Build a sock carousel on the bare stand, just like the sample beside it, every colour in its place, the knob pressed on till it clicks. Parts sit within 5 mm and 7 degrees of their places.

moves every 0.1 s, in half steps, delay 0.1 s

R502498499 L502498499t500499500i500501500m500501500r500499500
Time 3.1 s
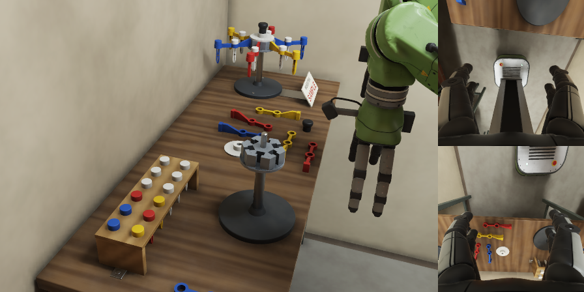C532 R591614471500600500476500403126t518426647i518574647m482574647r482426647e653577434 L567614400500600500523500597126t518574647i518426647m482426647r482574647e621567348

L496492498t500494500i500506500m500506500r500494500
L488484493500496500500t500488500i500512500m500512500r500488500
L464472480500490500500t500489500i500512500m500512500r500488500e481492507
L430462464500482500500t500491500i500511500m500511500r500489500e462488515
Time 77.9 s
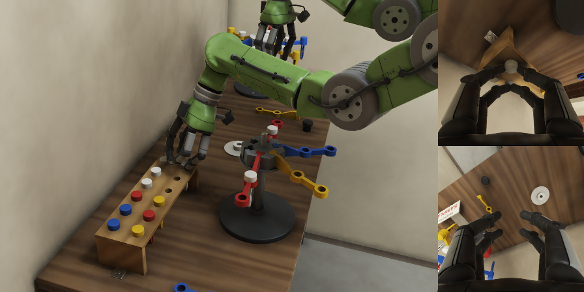C532 R540607529500600500431500428029t518477646i518522646m482523646r482477646e601567488 L482639452463591481546500411017t518516646i518483646m482494642r482506642e561579410

L503414498500502500500t500493498m500499501r500501501
L509400496500504500500t500491497i500513496m500501500r500499500
L531394492500514500500t500490496i500515494m500504498r500496498
L559394486500526500500t500488495i500517493m500506497r500494497
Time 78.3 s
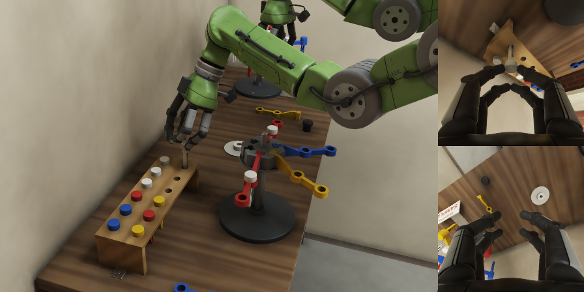C532 R540607529500600500431500428029t518477646i518522646m482523646r482477646e601567488 L483622452462591482544501410017t518516647i518483647m482493643r482507643e563578409

L592394480497542500500t500487494i500519492m500508496r500493496
L618394476497554500500t500486494i500520492m500509496r500491496
L633400472497560500500i500521491
L638410471499564498500
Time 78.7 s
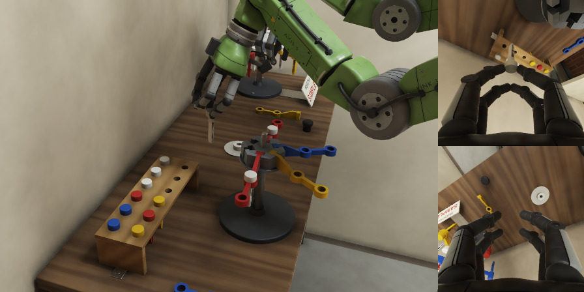C532 R540607529500600500431500428029t518477646i518522646m482523646r482477646e601566488 L503600448457590495513501401017t518516646i518483646m482494643r482506643e577579398

L635436471499564498500
L632462473497562500500
L621494476496558498500e564492411
L603520479498550497500e557498412
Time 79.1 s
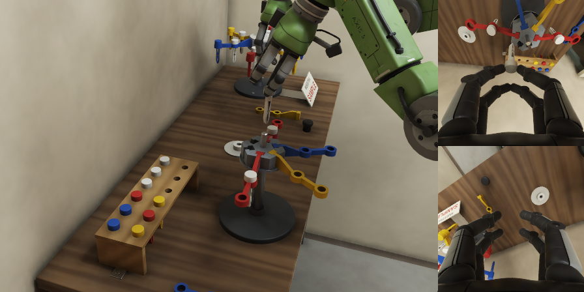C532 R540607529500600500431500428029t518477646i518522646m482523646r482477646e601566488 L531588444458590514469501405017t518516646i518483646m482494643r482505643e592578381

L580544484499538498500
L553558488499524498500
L528548494499514498500t500488496i500518493m500505498r500495498
L513532498t500493498i500512496m500499500r500501500
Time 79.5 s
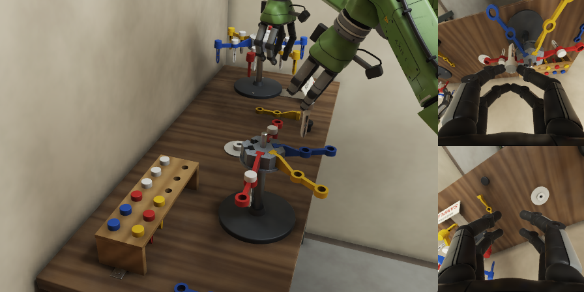C532 R540607529500600500431500428029t518477646i518522646m482523646r482477646e601566488 L545597441464590522447500415017t518516646i518483646m482494643r482505643e599581369

L504516499t500494498i500510497m500498501r500502501
hold
hold
hold
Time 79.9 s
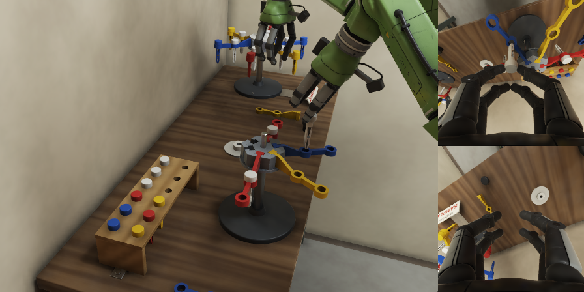C532 R540607529500600500431500428029t518477646i518522646m482523646r482477646e601566488 L546600441464591523446500416018t518517647i518483647m482492644r482507644e599581368

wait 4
L503500498
hold
hold
hold
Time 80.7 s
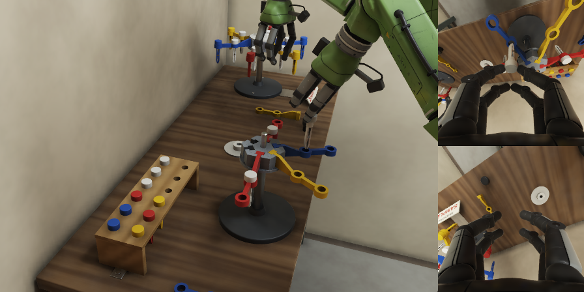C532 R540607529500600500431500428029t518477646i518522646m482523646r482477646e601566488 L546600441464591523446500416018t518517647i518483647m482492644r482507644e599581367

L506502501501500504500
L508506501500500507500
L506514501
L502520499500500503500
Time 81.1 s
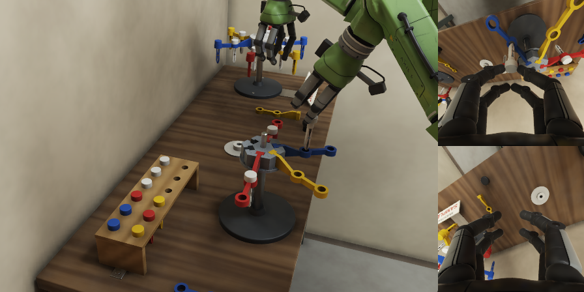C532 R540607529500600500431500428029t518477646i518522646m482523646r482477646e601566488 L546602442462589523446498416018t518517647i518483647m482492644r482507644e600582366

L502534499
L502544499
L500548497
L500544497
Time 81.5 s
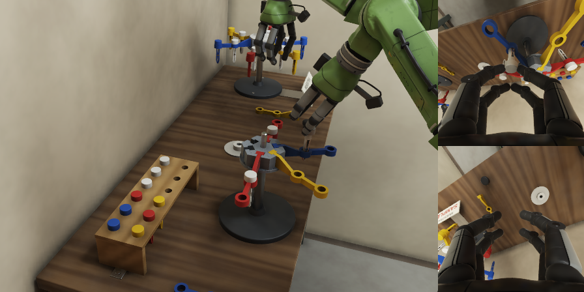C532 R540607529500600500431500428029t518477646i518522646m482523646r482477646e601566488 L546610442461589522446498416018t518517647i518483647m482492644r482507644e601584363

L500534497
L502522499
L502510499
hold
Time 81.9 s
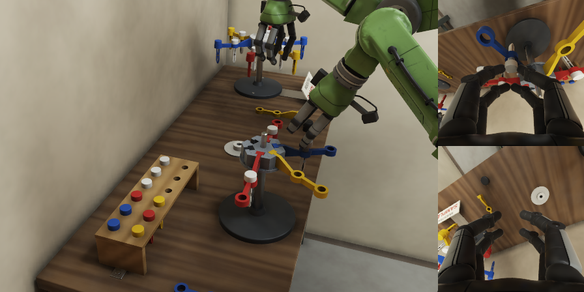C532 R540607529500600500431500428029t518477646i518522646m482523646r482477646e601566488 L546616442461589522446498416018t518517647i518483647m482492644r482507644e602585362

hold
L502504499t500495498i499508497
L502510499t500498499i500503499
L502510499t500501500i500499500
L503508498t500501500m500498500r500502500
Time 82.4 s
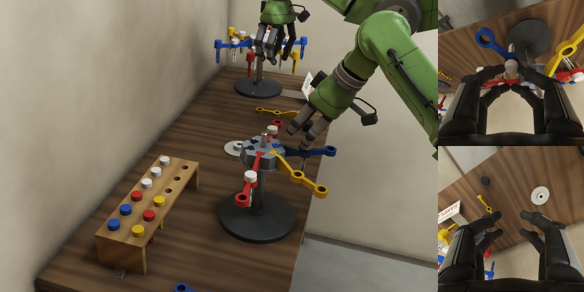C532 R540607529500600500431500428029t518477646i518522646m482523646r482477646e601566488 L546617442461589523446498416019t518517647i518483647m482492644r482507644e602585361

Lt500502500i500498500m500497500r500503500
Lt500502500i500498500m500496500r500504500
L500492497t500505500i500494500m500492501r500509501
L499480498i500495500m500490502r500511502
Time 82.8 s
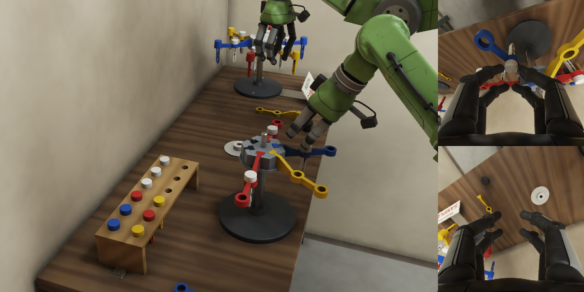C532 R540607529500600500431500428029t518477646i518522646m482523646r482477646e601566488 L546618441461589523446498416024t518520647i518480647m482489644r482510644e602585361

L492458496500492500500i500497500m500490502r500510502
L479442491500482500500m500493502r500507502
L451444484500462500500r500504501
L426458477499444498500m500498501
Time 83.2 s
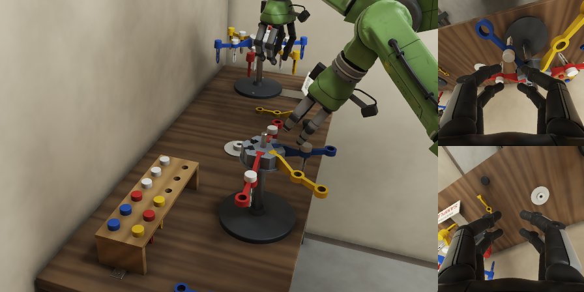C532 R540607529500600500431500428029t518477646i518522646m482523646r482477646e601566488 L542609440459589520453498412031t518524647i518476647m482478646r482521646e600584367

L406476472500428497500r500502500
L393490469502422499500m500499500
L386498467500418500500
L388502465500416500500
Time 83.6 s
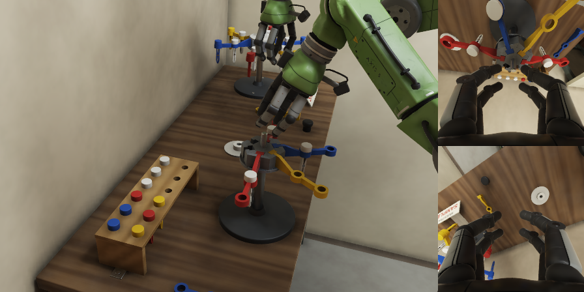C532 R540607529500600500431500428029t518477646i518522646m482523646r482477646e601566488 L523605434457590499501499400031t518524647i518476647m482477647r482523646e590583383

L388516465500416500500
L388536465500416500500
L387562464501418502500
L387584464501418502500
